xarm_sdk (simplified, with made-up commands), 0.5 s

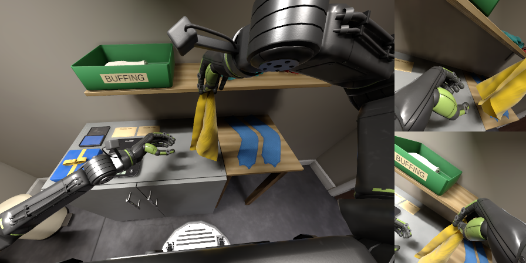R 408 -52 1190, 24 16 -96, 96 9 26, 0, tips 15 56 118, 25 51 124, 3 54 124, -13 50 121, -27 52 109. L 400 68 973, 3 -93 -37, -100 -4 0, 32, tips 14 -23 124, 21 -71 125, 4 -71 126, -12 -72 121, -28 -73 110. Base. Camera 100 -5 1380, 67 -5 -74, -8 -100 0
right.set_servo_cartesian([408.4, -52.0, 1190.4, 164.9, -7.8, 97.6])
right.set_gripper_position(0)
right.move_thumb(15.3, 55.8, 118.3)
right.move_index(25.0, 50.6, 123.5)
right.move_middle(3.4, 53.7, 124.3)
right.move_ring(-12.6, 50.2, 121.2)
right.move_little(-27.4, 51.8, 108.8)
left.set_servo_cartesian([400.4, 67.9, 973.0, 179.4, -68.3, -87.2])
left.set_gripper_position(285)
left.move_thumb(14.5, -23.5, 124.0)
left.move_index(21.0, -70.7, 125.2)
left.move_middle(3.7, -70.7, 125.6)
left.move_ring(-12.5, -71.5, 121.4)
left.move_little(-27.8, -73.0, 109.5)
base.move(0.0, 0.0, 0.0)

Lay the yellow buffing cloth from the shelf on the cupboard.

right.set_servo_cartesian([408.3, -52.3, 1190.5, 164.9, -7.8, 97.6])
right.move_thumb(18.9, 71.7, 108.1)
right.move_index(20.1, 38.1, 117.6)
right.move_middle(5.0, 46.4, 120.2)
right.move_ring(-12.6, 50.1, 121.2)
left.set_servo_cartesian([395.4, 25.8, 969.2, 180.7, -68.4, -88.4])
left.set_gripper_position(283)
left.move_thumb(14.6, -23.3, 124.1)
left.move_index(21.0, -70.4, 125.2)
left.move_middle(3.8, -70.7, 125.6)
left.move_ring(-12.5, -71.6, 121.4)
left.move_little(-27.0, -73.2, 109.5)
base.move(0.0, 0.1, 0.0)
